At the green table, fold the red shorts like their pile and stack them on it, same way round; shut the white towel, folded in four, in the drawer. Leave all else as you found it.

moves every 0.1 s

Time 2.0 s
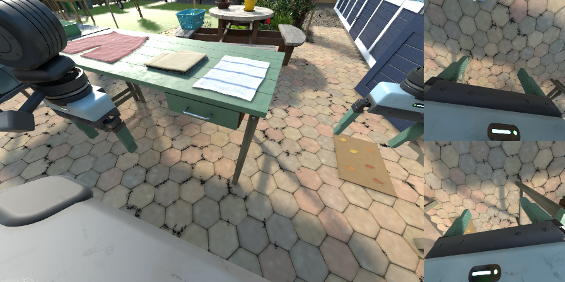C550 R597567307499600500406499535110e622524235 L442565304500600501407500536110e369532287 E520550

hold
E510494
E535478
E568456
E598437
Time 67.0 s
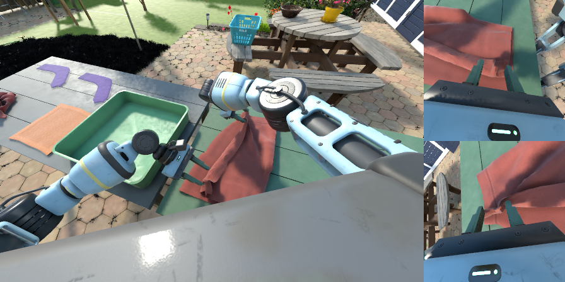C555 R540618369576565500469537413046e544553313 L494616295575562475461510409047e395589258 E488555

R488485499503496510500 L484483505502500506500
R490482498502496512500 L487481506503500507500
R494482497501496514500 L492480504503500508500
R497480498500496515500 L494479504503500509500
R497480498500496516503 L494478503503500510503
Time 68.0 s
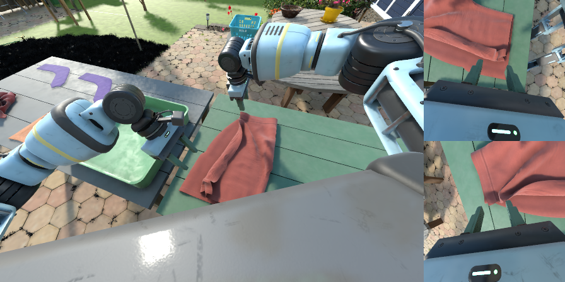C555 R535597366531594513466524409049e579529315 L485593299551585484459508409050e393569271 E488555

R503484497500497512500e527492493 L498482502503501508500
R504485498500497511500e524493493 L498485502502500507500
R504488498499497509500e521496493 L499487502502500505500
R503494499500498505500e512498496 L500493502501500503500
R501498500500500502500 L499498501
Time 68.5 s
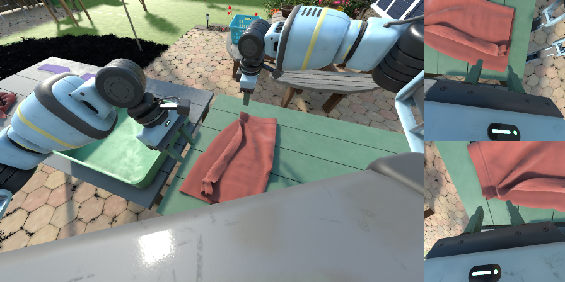C555 R537590365513598514467518407049e591527311 L484585301541590487457507410050e396561276 E488555

L499500500
R500500500
R501501499500500500504 L502501500500500500506
R502505494499501502500 L508505499501500503500
R503509488499501503506 L514511498502501506506
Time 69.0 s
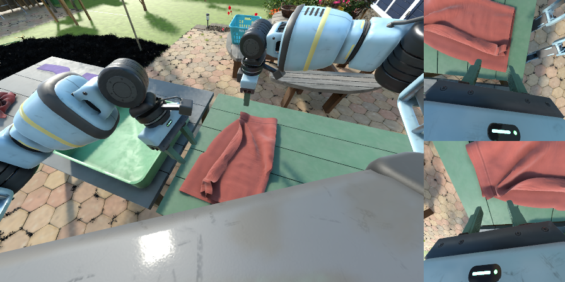C555 R537591364512598513466517407053e593527311 L486586300539591488457506410056e398561277 E488555

R504512484499502505500 L518514497503501507500
R505513483498502506504 L520516497503501508507
R505516482498502506500 L521519497503501509500
R504518482498502506504 L522521498504501510508
R504519482497503507500 L522522498504501511500e532496514
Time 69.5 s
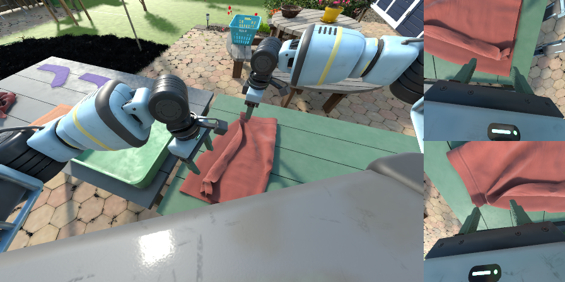C555 R540599355502599510461510408065e602532307 L497596299523597493455504411077e411561283 E488555

R504521482497503507505 L522524498504501511508e534496512
R504523483498503507500 L521525499504501511500
R504523484498503508503 L521526499504501511506
R503524485499502507500 L519527499504501511500
R502524487500502506500e511509493 L518527500505501511504
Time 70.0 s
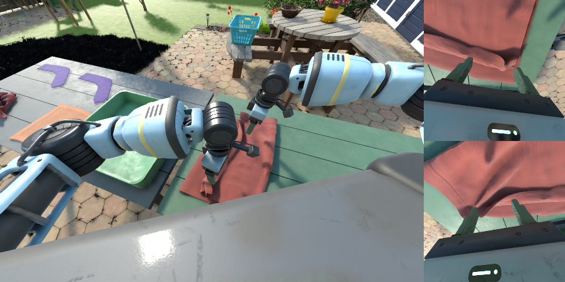C555 R542611346489599507456502410073e611539302 L508610298502600500452501412091e431561288 E488555

R502524488501502506500 L516527501505501511500
R502523491502502505505 L515526501505501510504
R501523492502502504500 L514524501505501508500
R501523493502502504500 L511524501505501508500
R501520495502502504500 L509521502504501507500e524503497
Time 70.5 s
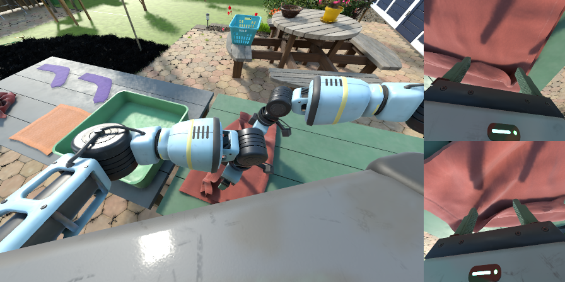C555 R542624341481597511452500412078e616545298 L516624299483598510451500413099e448564288 E488555

R501517496501501503500 L508518502503500506500e520502497
R500510498501501502500 L505510501502500503500
L501503500501500501503
R499500500500500500500
hold
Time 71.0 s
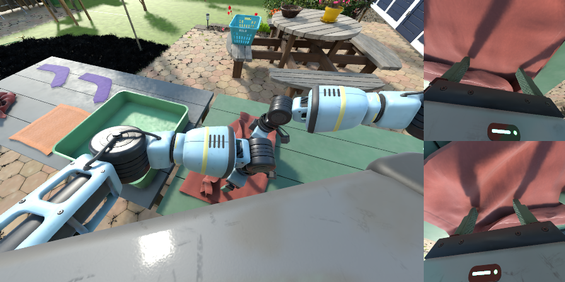C555 R543629340478597513451500413078e617547297 L518629299477597513451500413102e454564287 E488555

hold
hold
R497500501 L497500502
R494500503 L493500504
R491500505 L490500506
R491499506 L489500506
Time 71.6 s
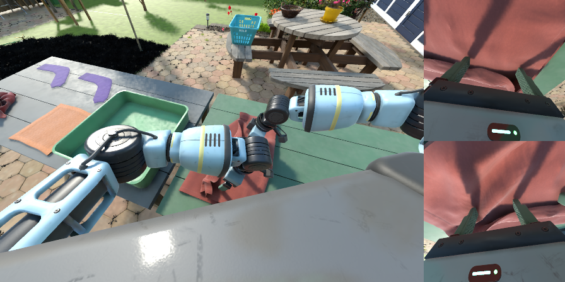C555 R540629341478597513451500413078e615547299 L516629301477597513451500413102e452564287 E488555

R490499506 L488500507
R489500506 L488500507
R488500507 L487500507
R488499507e488498508 L486500508
R488499507 L486500508500500500497
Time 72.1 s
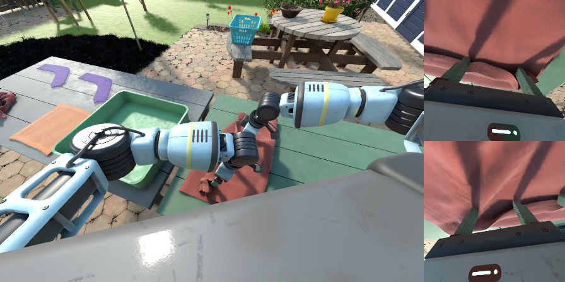C555 R534629345478597512451500413078e610548303 L508629305477597513451500413102e445564288 E488555

R488499507 L486500508
R488500507 L486500507500500500503
R489500506 L487499507
R490500506 L488500507
R491500505 L489500506
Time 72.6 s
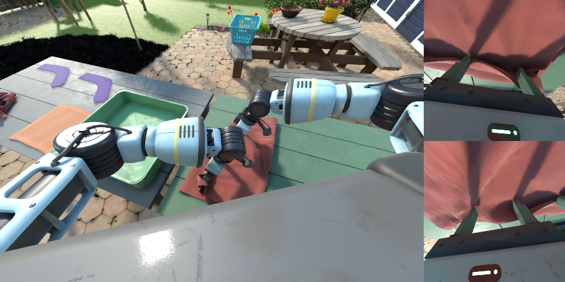C555 R528629349478597513451500413078e604548306 L501629309478597513451500413102e438563288 E488555

R492500505 L490500505
R493500504 L492500505e493495501
R496500502 L495500503
R499500501
hold
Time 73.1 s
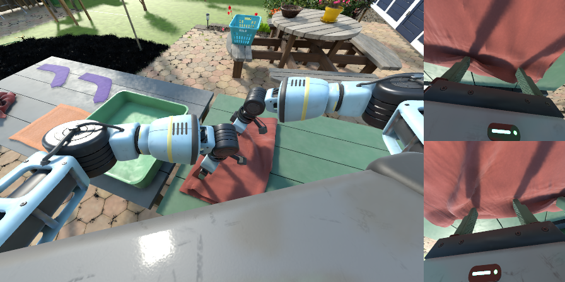C555 R525628350478597512451500413078e601549308 L498629311478597513451500413102e435562289 E488555

hold
hold
R496500502 L496501503
R493500504 L491501505
R491500505 L488500506
R490500506 L488500507
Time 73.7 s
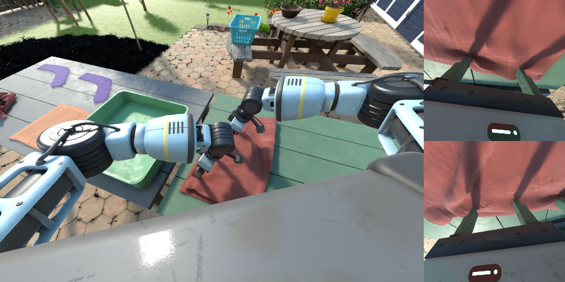C555 R522628352478597512451500413078e598549309 L494629313478597513451500413102e433561288 E488555

R490500506 L487500507
R490500506 L487500507
R490500506 L487500508
R489499506 L486500508
R488498506e488497504 L485498508
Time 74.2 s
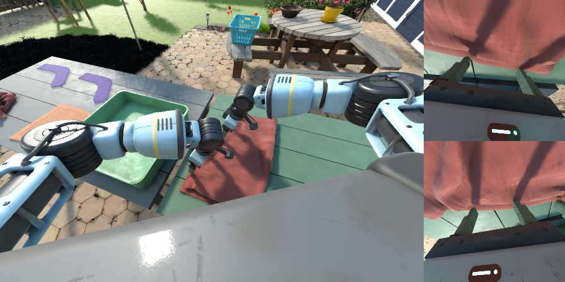C555 R516628355478597512451500413078e592550311 L487629317478597513451500413102e427561288 E488555

R487497507501500500500 L485496508
R486492508 L485492509
R488489507 L485488508499500499500
R493486506 L490486506499500498500
R497487504499499498500 L495487502498500496497
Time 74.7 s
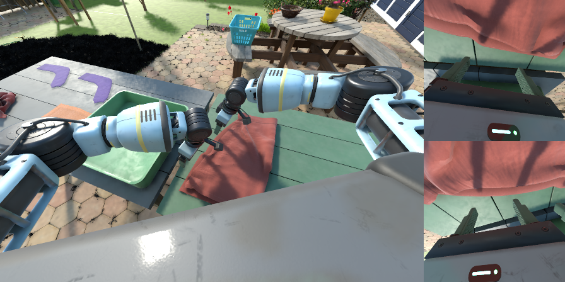C555 R510624359478597513451500413078e586548313 L480624321479597512451500413102e420558287 E488555

R501486504498499497500 L498486500497500494500e489491499
R502485504499499497500 L499486499496499493500e488493498
R503485504499499497500 L500485498496499492500
R503485505498499497500 L500485497496499492500
R504484505498498496500 L500484497496499492500
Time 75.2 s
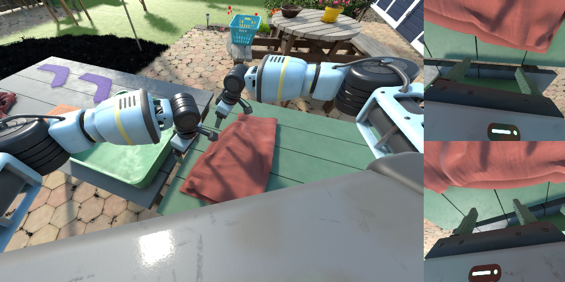C555 R511615361483598509453500412078e584544314 L479616320492600505452501412099e413555285 E488555

R505484504498498496500 L500484496496499493496
R506483504498499497500 L500484495496499493500
R507482505499499497500e497487501 L500483494496500492500
R507483505499499496500 L499483494496500492500
R508482504498499496500 L499483493496499493500
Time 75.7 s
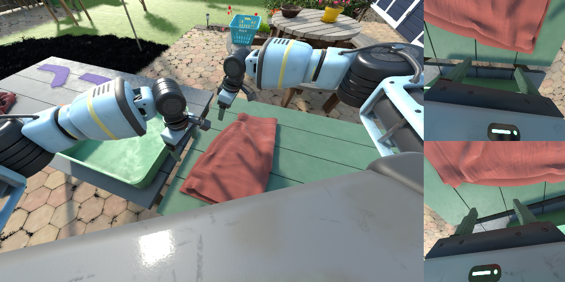C555 R515606363489599506455501411078e582538315 L479607318507600497453501412095e406554283 E488555

R509483503498499497500 L500483493496499494500
R510482504499499497500 L500483493496499494496
R511483504499499497500 L499483492496499493500
R511483503499499497500 L499484491497500493497e488495494
R512484503498499497500 L499484491497500494500
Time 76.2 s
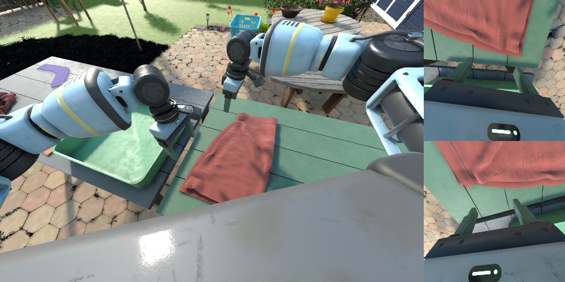C555 R520596365495600503457501410078e583533314 L478597313520598491454501411090e401552280 E488555

R513484503 L499484491497499495500
R513485503499500498500 L499485492497499495500
R512485502499499498500 L499486492497500495500
R512486502499499498500 L499487492497500495500
R511487502499500498500 L499488493498500496500
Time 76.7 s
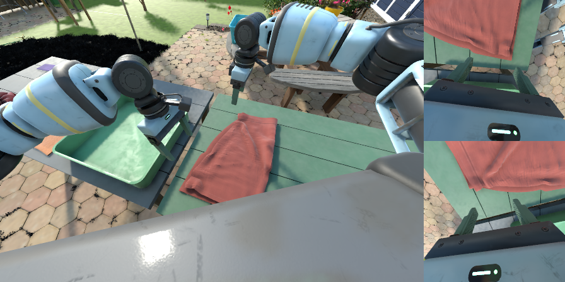C555 R527588366498600501458500409078e585530313 L478589309529595486455500411090e396551278 E488555

R507492501 L499493496499500498500
hold
hold
L500500500
B500500499
B501498492
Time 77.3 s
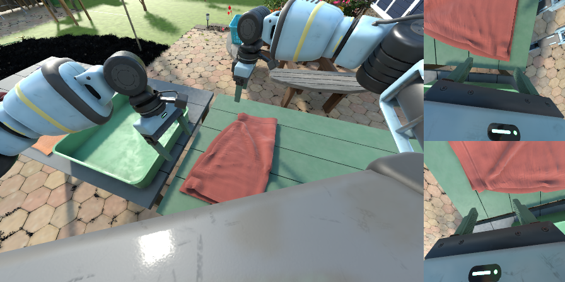C555 R529586366499600500458500409078e586529313 L478587308531594485455500411090e395551277 E488555

B502495480
B503492465
B504488452
B505485442
B505484434
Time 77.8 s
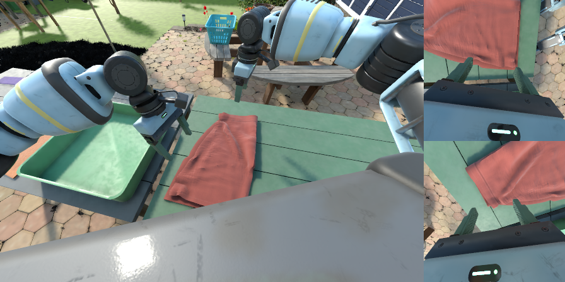C555 R529586366500600500458500409078e586529313 L478587308531594485455500411090e395551277 E488555

B505483430
B505483429
B505483430
B505484435
B505486444
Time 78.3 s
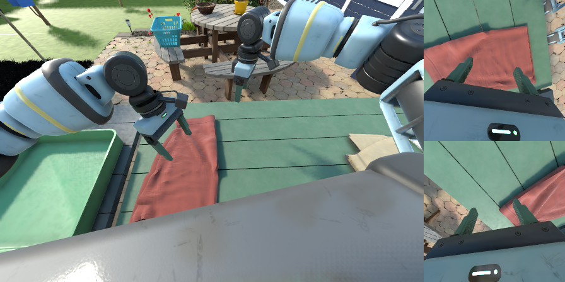C555 R529586366499600500458500409078e586529313 L477587307531594485455500411090e395551277 E488555

B504489455
B503492467
B501496480
hold
L499500499
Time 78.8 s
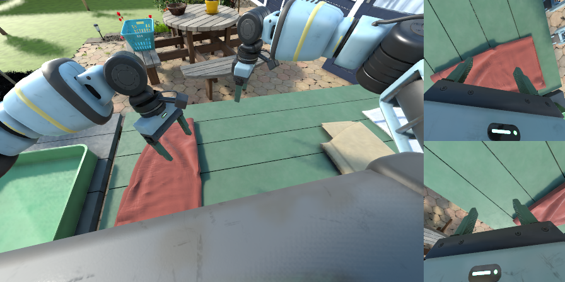C555 R529586366499600500458500409078e585529313 L477587307530594485455500411090e395551277 E488555

hold
hold
hold
hold
hold
E501500
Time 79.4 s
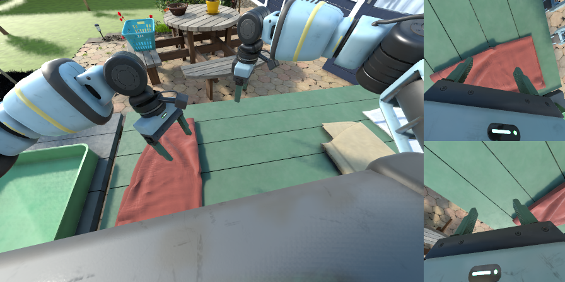C555 R529586366499600500458500409078e586529313 L478587307531594485455500411090e395551277 E488555

E513498
E536493
E556489
E558488
E541492
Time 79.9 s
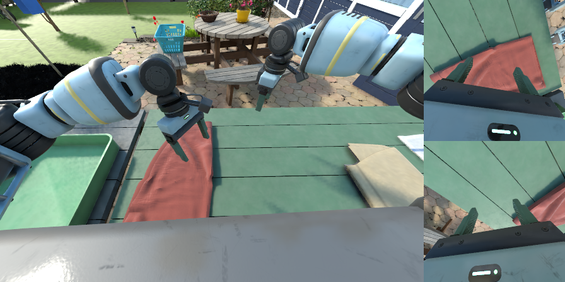C553 R554587358499600500442500419078e600530295 L492588310527594479439500421090e406552296 E499553

hold
hold
hold
hold
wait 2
R499500500500499500500 L495500502501504500497
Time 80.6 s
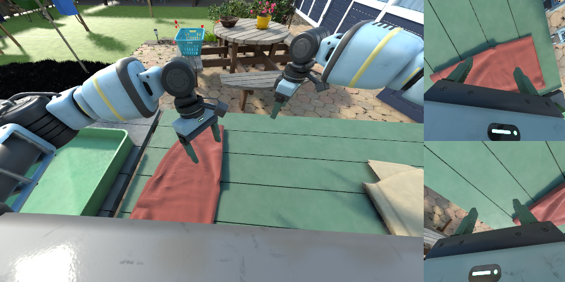C552 R563587354499600500436500423078e604530287 L498588310526594477433500426090e411552302 E503552

R498500500500498501497 L490500505503508500500
R497500500501498501500 L488500506504509501500
R497501500501498501500 L489501506504510501500
R497501501500498501500 L488501507503510501500
R497501501500498501500 L487501508503511501497
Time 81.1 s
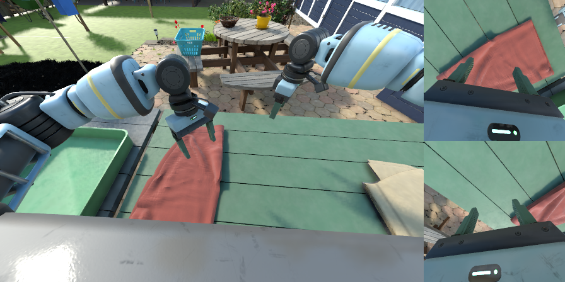C552 R562587354498600501439499421075e604530287 L492589313521596479421504439087e408551302 E503552

R496501501501498501500 L487501508504512501500
R496501500501497501500 L486501508505512501500
R495501500501497501500 L486501508505512501500
R495501501501497501497 L486501509505513501497
R494502502501497501500 L486502510505514501500
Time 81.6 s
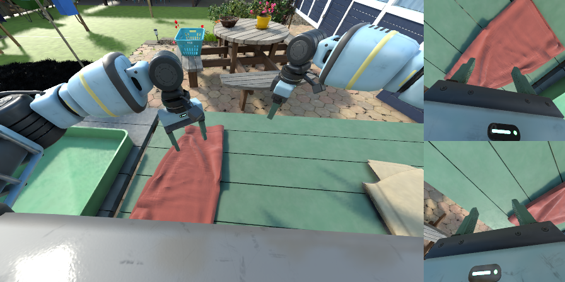C552 R559588354496600503443500418072e604531288 L485589318514598484409507460081e405550300 E503552

R494502502500497501500 L487502511505514501500
R493502501500497502500 L486502511505514501500
R493503501501497502500 L486502511505515501497
R493504501501497501500 L487502512505515501500
R492503502501496501497 L488502513506515501500
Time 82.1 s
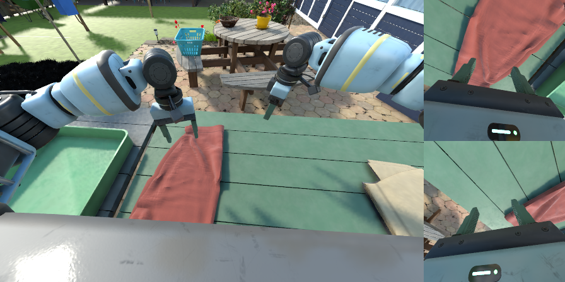C552 R556589355493600503448499415072e603532289 L477590324509599490401508487078e402550299 E503552

R491503502501496501500 L489503513506516501500e495495498
R491504502501497502500 L490503513506516501497
R492504502501497502500 L490502514506516501500
R491504502501497501500 L491503514506516501500
R490503502501496501500 L493503514506516501500
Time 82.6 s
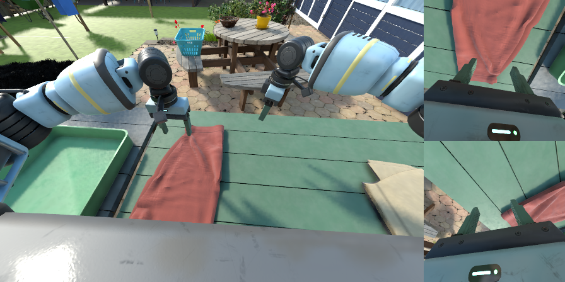C552 R551591356490599505454500411069e600534290 L471592332505600499402505519075e400548298 E503552

R490504502501496502497 L494504514506517501497
R491505502501497502500 L495503514506517501500
R490505502501497501500 L497503515506517501497
R490504502501496502500 L498504514504517500500
R489504503501495502497 L499504514502517499500
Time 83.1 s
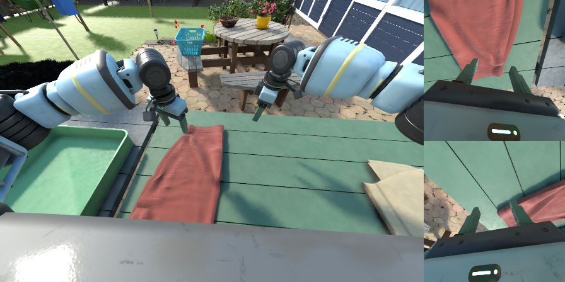C552 R545594357487599506460500408066e598536291 L469594340505600508413501550069e399549298 E503552

R489505503500495502500e493501503 L500504514501517499500
R489505503500496502500 L500505514501518499496e503499502
R489506503501496502500 L500506514501518499500
R488506502501495502497 L500505514501517499497
R488507503501496502500 L500507514501517499500
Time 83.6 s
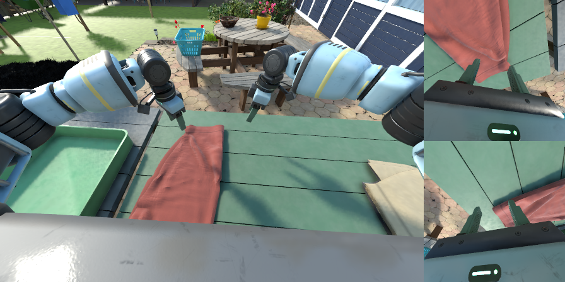C552 R539597359482598505469500405060e594538293 L469596348509599507435501576062e401549299 E503552

R487507504501496502500 L500507515501516499500
R486507503500496502500 L500508515501516499500
R487508503500496502497 L500508514501516498496
R486508504501496502500 L500509513501515498500
R486509504501496502500 L500509513501515499500
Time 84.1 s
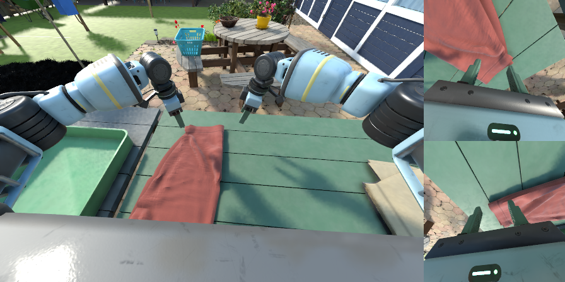C552 R532601361478597505476500403057e588542295 L469601355514599504461501592058e405552300 E503552

R486509504501496502500 L501509513501515499500
R486509504501496502500 L501509514501514499497
R484509504501497502500 L500510513501513499500
R484510504500497502497 L501511512501512499500
R483512505500496502500 L503512512501511500500
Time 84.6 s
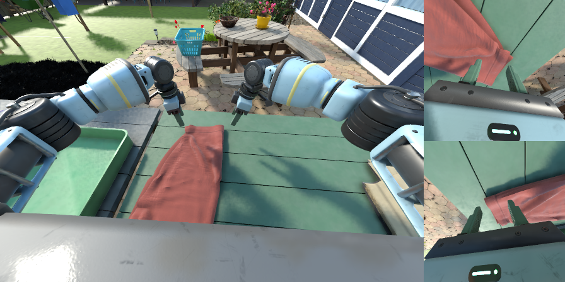C552 R523606363474596504483500401054e581546297 L469606363516599502487500599055e411554302 E503552

R481514506501496502500 L507514512500510500500
R480516506501497502500e476508503 L509516512500509499500
R480516506500497502500e474508502 L509516511500509499497
R480516506500497502500e472510501 L509516510501508499497
R482515506501497501500 L509516509501507500500
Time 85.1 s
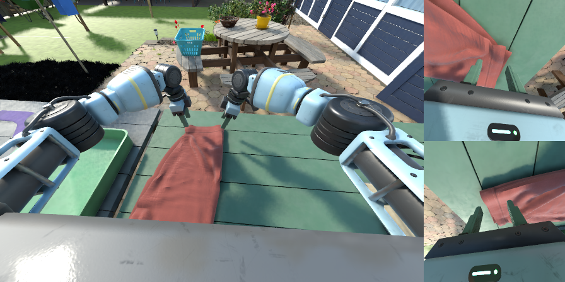C552 R512615366470595502490499401054e567552298 L474615369517598499505501600052e423557304 E503552

R489507504501498501500 L505508506501504500500
hold
R500500500 L500499500500500500500
hold
hold
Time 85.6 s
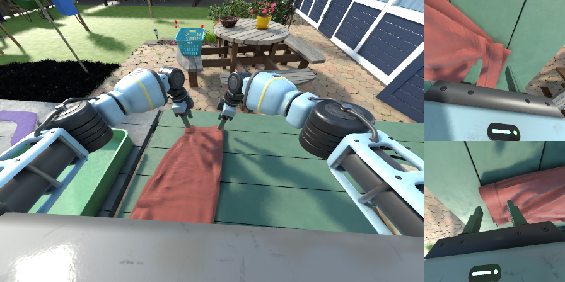C552 R509617367469595503492500400054e563553298 L475617370517598498509500600052e426558305 E503552

hold
R500505500 L500505500
R499510500 L500511499499500500500
R498515499 L500516498
R499516499 L500516499499500500500
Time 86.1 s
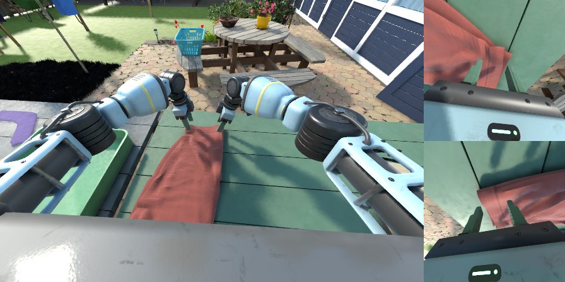C552 R509622367469595502492500400054e561556298 L475622370517598497509501600052e427560304 E503552

R499517499 L501517498499500500500
R498516499 L501516498499500500500
R498514500 L501515498499500500500
R499512500 L500513499499500500500
R500507499500501499497 L500507500
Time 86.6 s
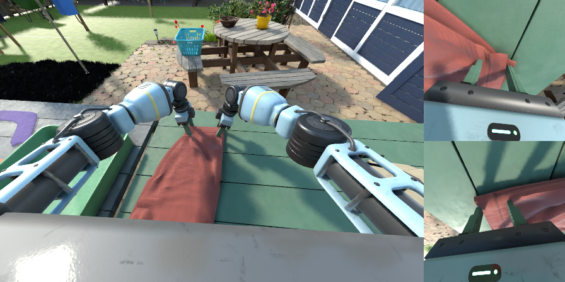C552 R508630366469595502491500400054e558560297 L476630369517598495509503600052e431564304 E503552

R500502500 L500502500
R500500500500500500500
hold
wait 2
L500501500
R500502501500500500503 L500502500
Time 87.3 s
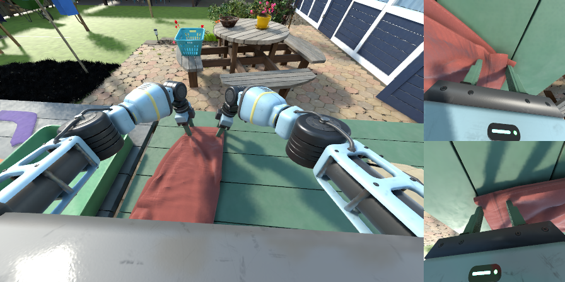C552 R508630366470595503491500400051e557561297 L476630369517598495509503600052e431564304 E503552

R500503501 L500503500
R499504500 L500504500
R500504500500500500497 L500504500
R500504500 L500504500
R500504500 L500504500
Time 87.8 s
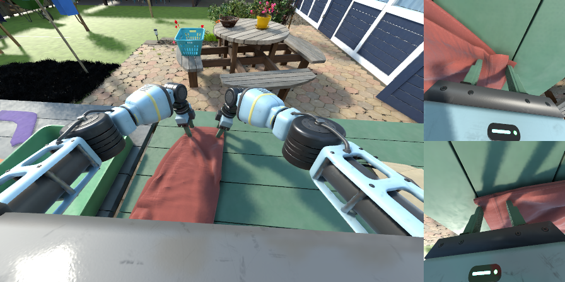C552 R508632367470595502491500400051e555562296 L476632369517598495509503600052e432565304 E503552

R500504500 L500504500
L500503500
R500504500 L500503500
L500504500
hold
R500504500500500500503
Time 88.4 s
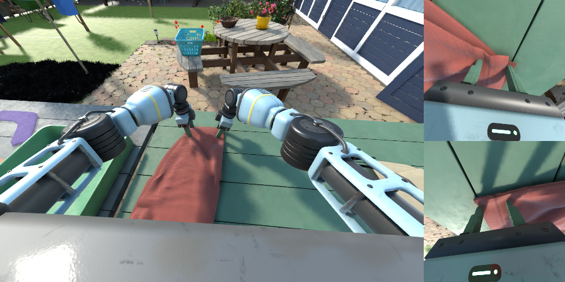C552 R508632367469595502491500400051e555562297 L476633370517598496509503600052e432565304 E503552

hold
R500504500500500500495 L500504499499500500497
R500504499
R500504498501500499494 L499503498499500500496
R500504498 L499504497
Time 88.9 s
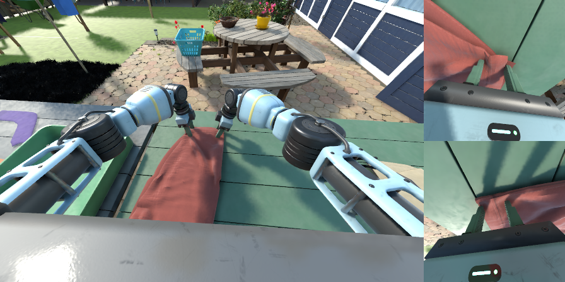C552 R508632366470595503491500400045e556562297 L476633369517598496509503600046e432566304 E503552

R500504498500500500496 L499504497499500501495
R500504498 L499504496
R500504498500500500496 L499504496499500500495
R500504498
R500504498500500500495 L499504497499500500496
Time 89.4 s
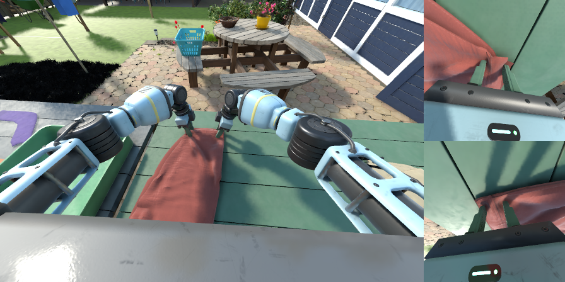C552 R508632365469595503491500400037e559562297 L476633368517598496509503600037e430566303 E503552

R500504497 L499504497
R501504498500500500495 L499504497499500500495
R500504498 L499504496
R500505497500500499495 L499504497499500501495
L499504497
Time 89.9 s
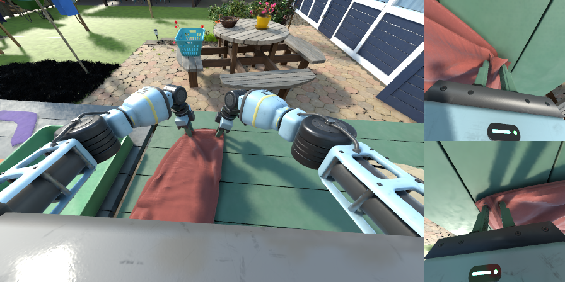C552 R508632364469595503491500400025e561562297 L476633367517598496509503600025e428566303 E503552

R501504497499500500496 L499505497500500500495
R501504497 L499505497
R501505497500500499495 L499504497499500500495
R501505497 L499504496
R501505497499500500495 L499505496499500501494
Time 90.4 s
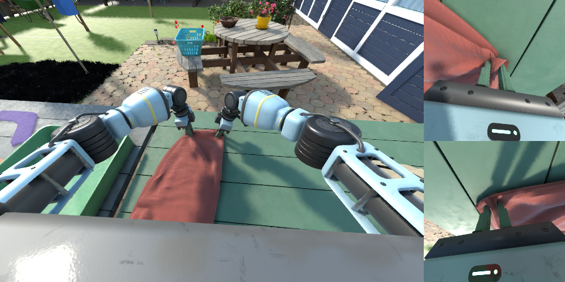C552 R508632363469595504491501400018e563562297 L476633366518598496509503600018e426567303 E503552

R501505496 L498505497
R501505496499500499495 L498505496499500501494
R501505497 L498505496
R501505497500499499495 L498505496499500500493
R501505496 L498505496
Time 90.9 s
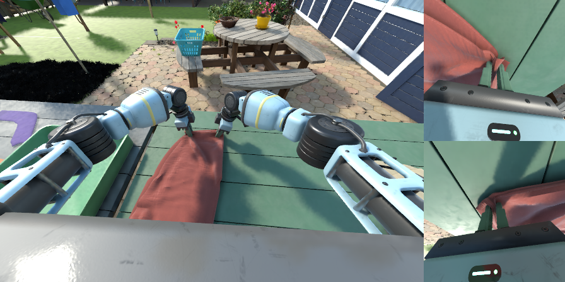C552 R507632362469595504491501400010e565562297 L476633365518598496509502600013e425567302 E503552

R502505497499500500495 L498505497499500501494
R502505498499500500495 L498505498499500501494
R502505498499500499495 L499505498499500501494
hold
hold
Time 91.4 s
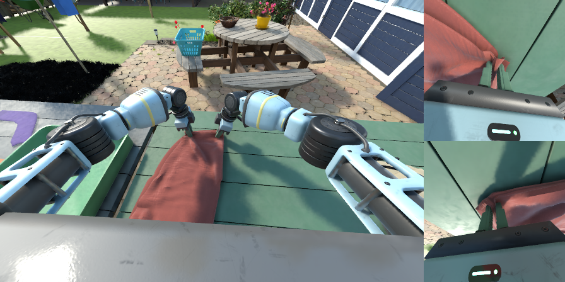C552 R507632362469595503491501400009e566562297 L476633364518598496509502600013e424567302 E503552

hold
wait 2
R501501497501500499500 L498500497500500501500
R501496495502500499500 L498494495502500501500
R502492494503500499500 L498489494504500500500
R501488493505500499500 L499486493504500500500
